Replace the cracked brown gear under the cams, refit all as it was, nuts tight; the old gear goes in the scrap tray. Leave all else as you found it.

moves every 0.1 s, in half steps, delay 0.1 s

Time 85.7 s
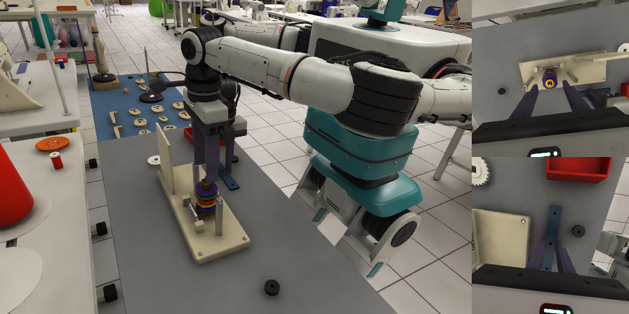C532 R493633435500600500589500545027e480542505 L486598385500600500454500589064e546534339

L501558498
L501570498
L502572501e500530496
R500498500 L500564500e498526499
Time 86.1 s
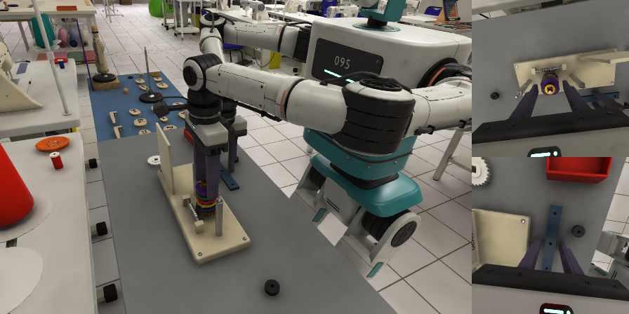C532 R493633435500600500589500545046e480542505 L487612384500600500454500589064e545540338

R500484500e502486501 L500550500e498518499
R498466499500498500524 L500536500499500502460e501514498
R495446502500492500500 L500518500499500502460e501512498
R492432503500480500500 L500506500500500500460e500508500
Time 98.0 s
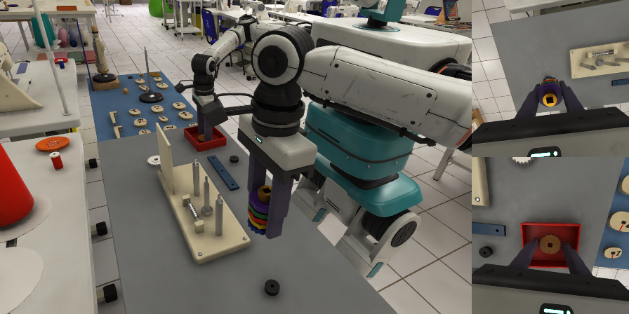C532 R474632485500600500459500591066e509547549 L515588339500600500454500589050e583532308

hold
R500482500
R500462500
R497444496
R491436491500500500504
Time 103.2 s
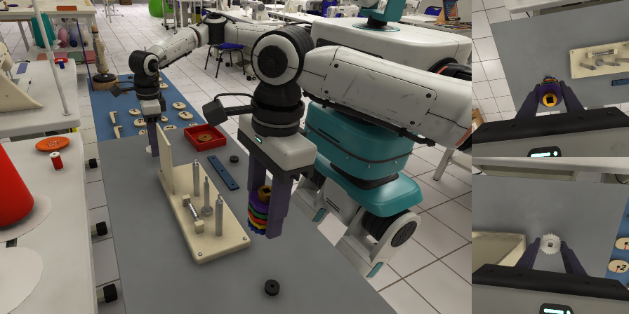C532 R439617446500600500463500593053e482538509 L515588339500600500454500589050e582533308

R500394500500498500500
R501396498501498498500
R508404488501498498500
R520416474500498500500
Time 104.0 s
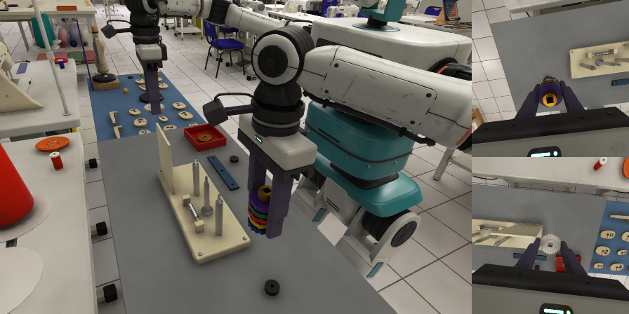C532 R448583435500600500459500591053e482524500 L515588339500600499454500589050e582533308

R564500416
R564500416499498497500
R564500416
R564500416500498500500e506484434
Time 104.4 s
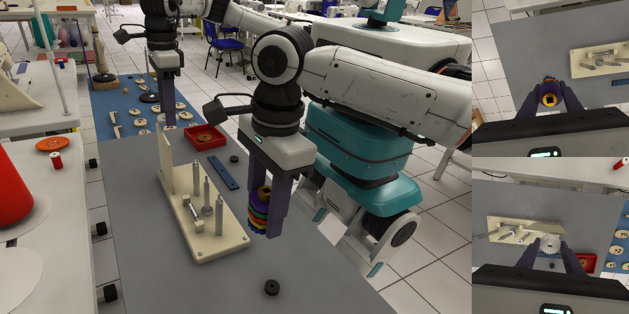C532 R462583416500600500458500591053e482522487 L515588339500600499454500589050e582533308

R564500416
R562502417498498499500
R561508418498496499500
R560518420
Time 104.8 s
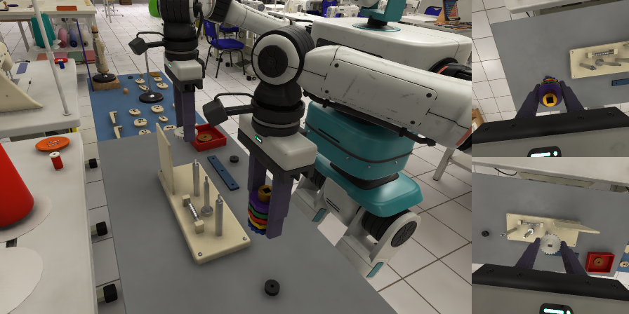C532 R476583398500600501457500590053e484521471 L515588339500600499454500589050e582532308

R551536434
R536552451498498499500
R518552473
R507542490
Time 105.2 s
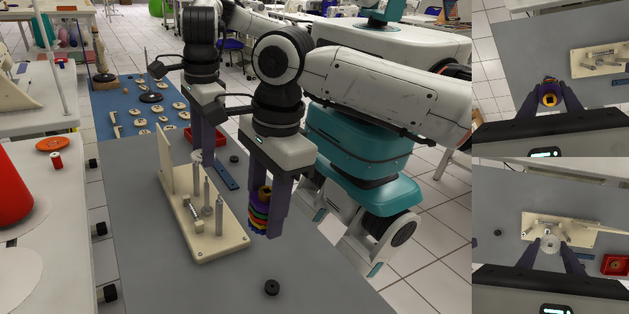C532 R486592385500600500455500589053e486525460 L515588339500600500454500589050e582533308

R503522499
hold
hold
hold
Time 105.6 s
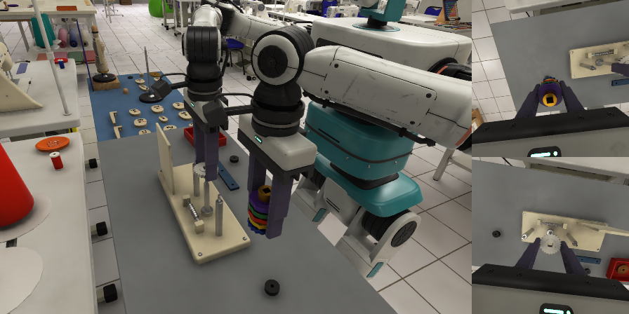C532 R486596385500600500455500589053e485526460 L515588339500600500454500589050e582533308

hold
hold
R500500500
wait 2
R500510500
R500520500
R500528500500498500500e499506497
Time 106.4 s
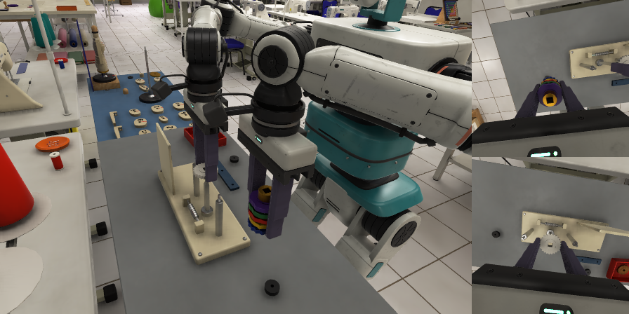C532 R486598385500600500455500589053e485527460 L515588339500600500454500589050e583533308

R499532502
R500532500
R500534500
R500540500
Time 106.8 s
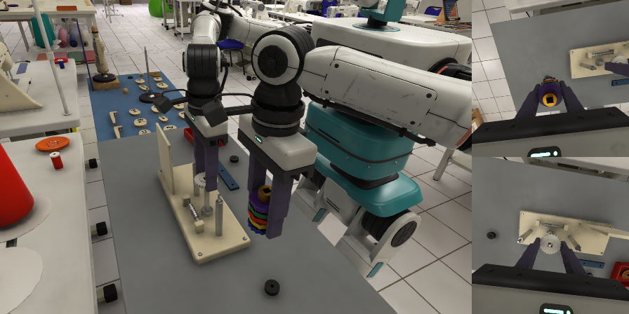C532 R486605384501600500454500589053e485530460 L515588339500600500454500589050e583533308

R499550502
R499554502
R499556502
R499550502501500503500
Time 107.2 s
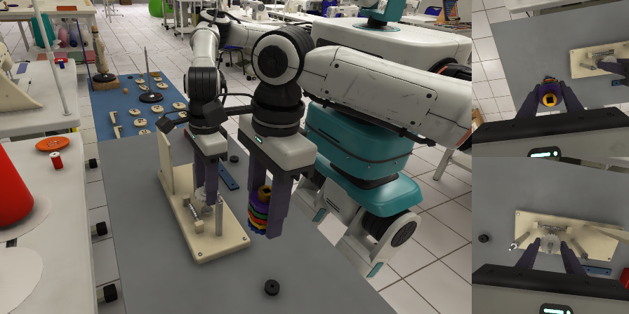C532 R486616384501600500455501589053e484536459 L515588339500600500454500589050e583533308

R499542502
R499530502
R499520502
hold
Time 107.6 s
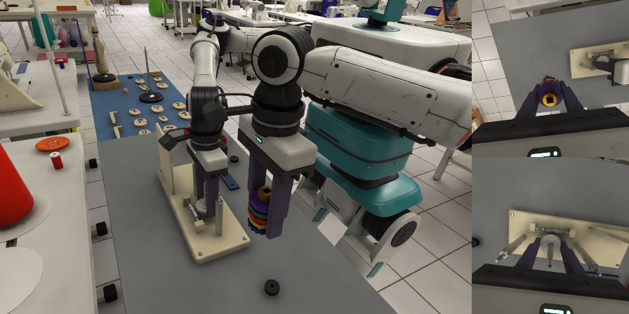C532 R486623384500600500455500589053e484539458 L515588339500600500454500589050e583533308

R499502502
hold
hold
R499500502500500500513
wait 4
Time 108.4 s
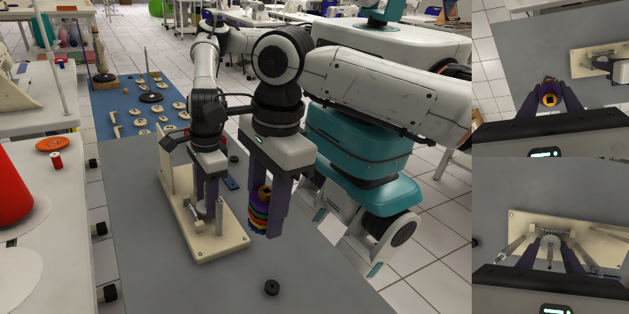C532 R486624385500600500455500589066e484540458 L515588339500600500454500589050e582533308

hold
hold
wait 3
R500492500
R500476500
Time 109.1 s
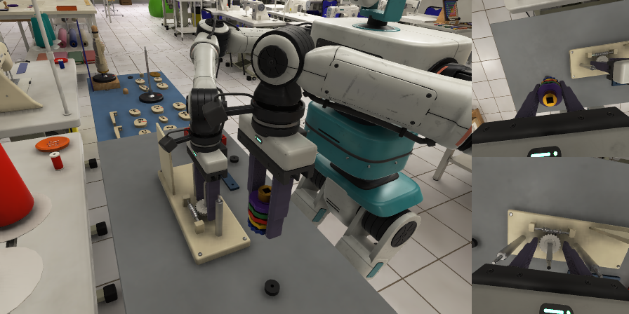C532 R486623385500600500455500589066e484539458 L515588339500600500454500589050e582533308

R500452500
R500428500
R500414500
R500410500
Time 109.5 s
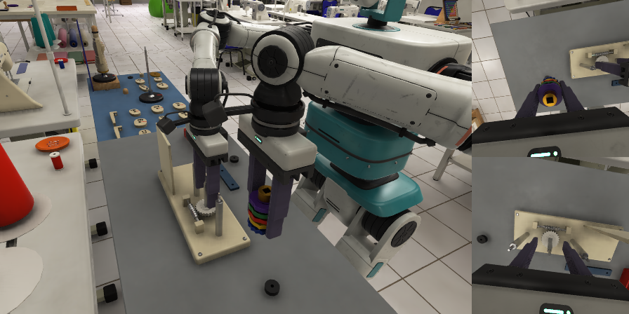C532 R486611384500600500455500589066e484535459 L515588339500600500454500589050e582533308

R500416504500502500480e508454506 L496500507
R501428512500504500500e506458510 L489500517
R504448529501518498500e500468527 L479498534
R507472553501542498500 L467498553e454488524
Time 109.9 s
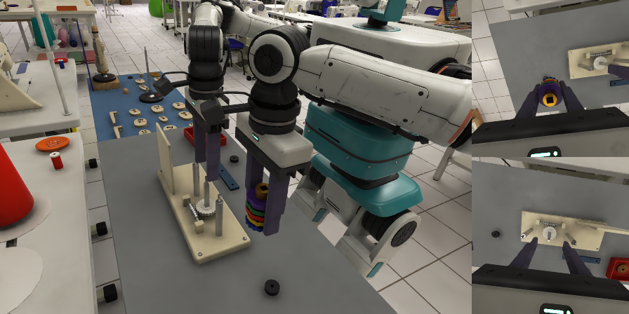C532 R487594386500600499457500590064e485525461 L513588341500600500454500589050e581532309

R508492573501560498500 L458498566e444486532
R510504588501570498500 L455498573e438488539
R513516591500574500500 L454498575e438490543
R513530587501576498500 L454500575
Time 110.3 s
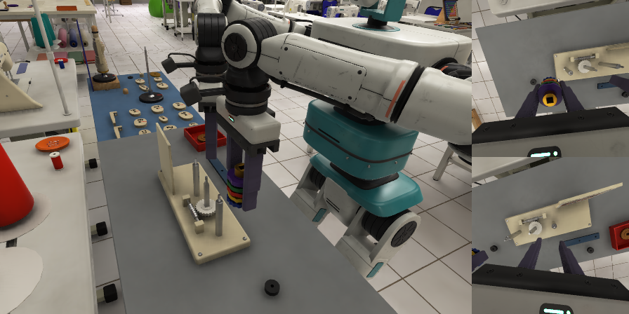C532 R488593403500600500502500600046e483520476 L504588356500600499454501589050e569530316

R511544581501576498500 L452498574
R511554577501576498500 L452498574
R512560575501578498500 L455500573
R512562575501578498500e503514562 L456500570
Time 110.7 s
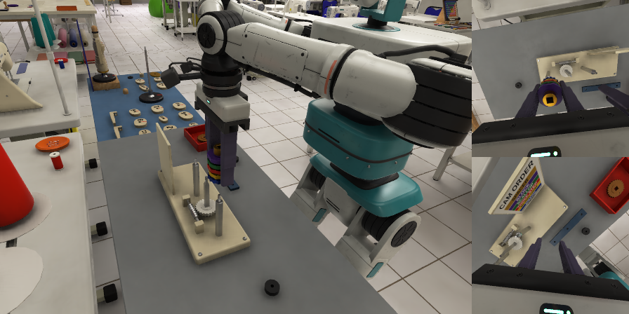C532 R491605422500600499562501578046e482523496 L493588374501600499454501589050e553529331

R511564568501570498500 L463506560
R508568555501556498500 L474518543
R505564536501536498500 L484528523
R502550514500516500500 L493532510
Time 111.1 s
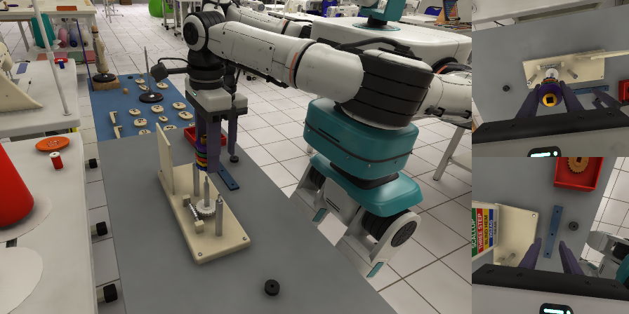C532 R493619434500600500589500546046e482528505 L487592384500600499454501589050e546530339

R501532503 L499524502
L501510498
R500502500
hold
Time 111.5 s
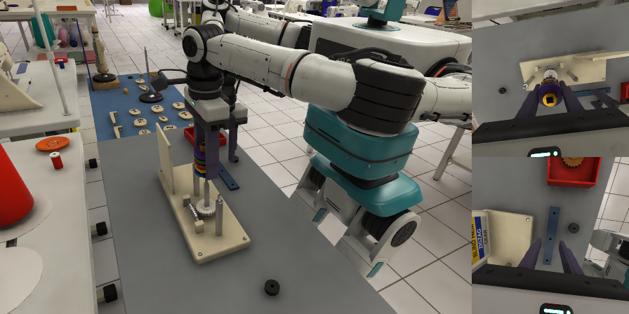C532 R493623435500600500589500545046e482530505 L487595385500600500454500589050e546532339

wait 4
R500510500 L500510500
R500522500 L500522500
R500532500 L499530502
R500534500 L500534500
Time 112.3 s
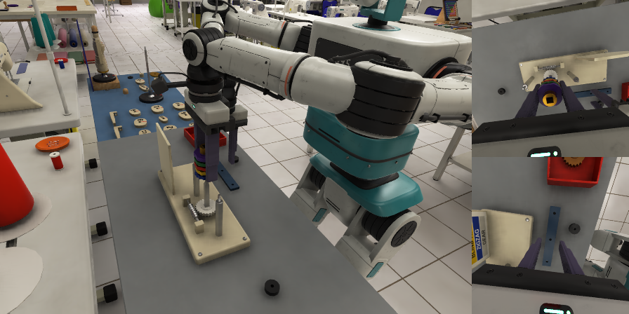C532 R493626435500600500589500545046e481532504 L486598384500600500454500589050e546534339

R499532502e497506487 L502536501
R500524500500500500460e497506492 L500538500
R500512500500500500460e499504493 L500548500
R500504500500500500460e499502497 L500556500
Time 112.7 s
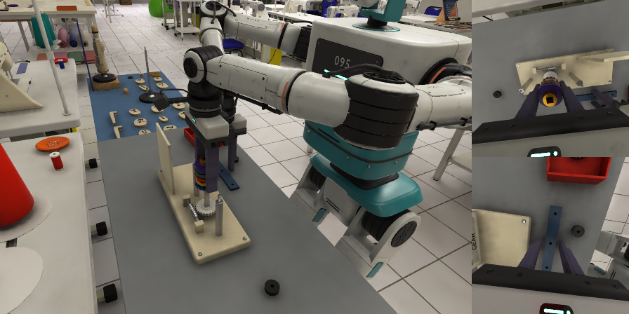C532 R493632435500600500589500545046e481534502 L487607385500600500454500589050e545539338

R500500500500500500460 L500554500
R500500500500500500490 L500546500
R500500500500500500490 L500536500
R500500500500500500490 L499520502
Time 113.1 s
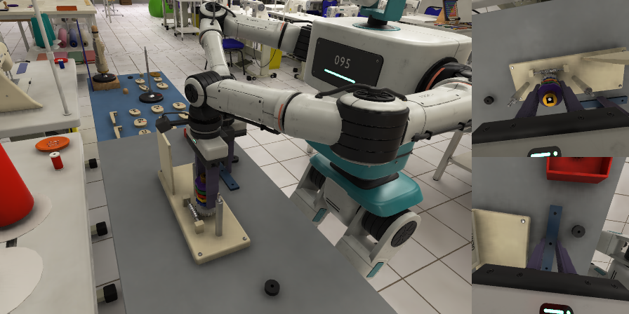C532 R493633435500600500589500545027e481534502 L487618384500600500454500589050e545544338

L500508500
L500502500
hold
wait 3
L500502500502500501514
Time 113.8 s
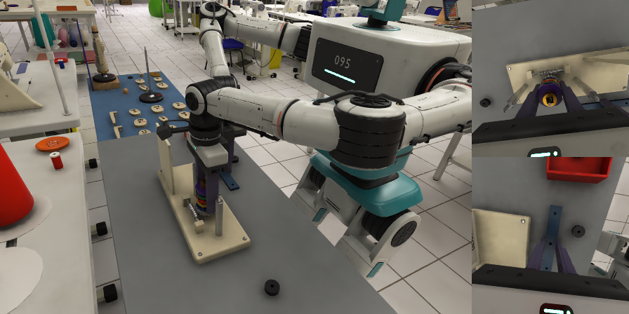C532 R493633435500600500589500545027e481534502 L487620384500600500454500589050e545544338

hold
hold
hold
hold
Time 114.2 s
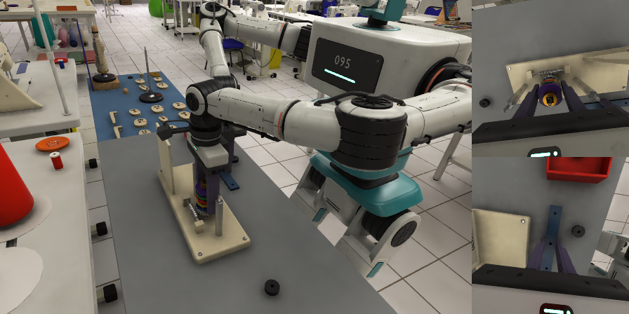C532 R493633435500600500589500545027e480534502 L487620385500600500454500589064e545545338

hold
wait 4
R500490500 L500490500
R500474500 L500474500
R500448500 L500450500
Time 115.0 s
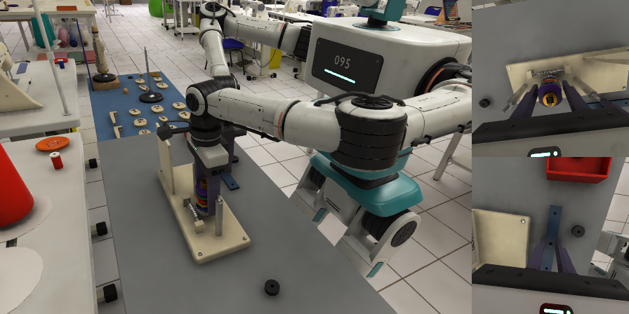C532 R493631435500600500589500545027e481533503 L487619384500600500454500589064e545543338

R500422500 L500424500
R500404500 L500406500
R500398500 L502402501
R499396497e519452512 L505416494498496499480
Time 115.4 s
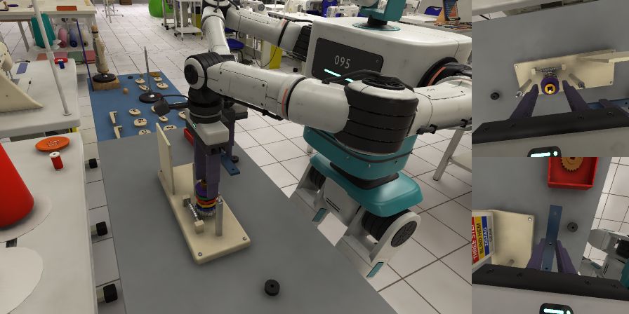C532 R493614435500600500589500545027e484525508 L486602384499600500454499589064e546534338

R499398493e518452504 L516438481498490499500
R499412475e511460483 L530464461501478498500
R495436451e503468454 L546490438500464500500e547486441
R490462426e494476428 L556504423500456500500e563492431
